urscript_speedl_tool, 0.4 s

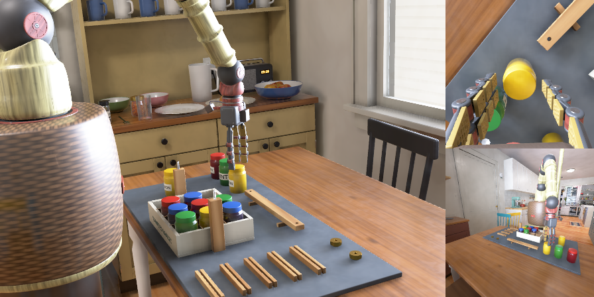R 9 493 1650, 0 100 0, -39 0 -92, 66. Camera 608, -2 26 96, 100 7 0

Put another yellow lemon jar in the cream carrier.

speedl(in_tool([0.000, 0.001, 0.017, 0.00, 0.00, 0.00]), a=5)
rq_move(128)
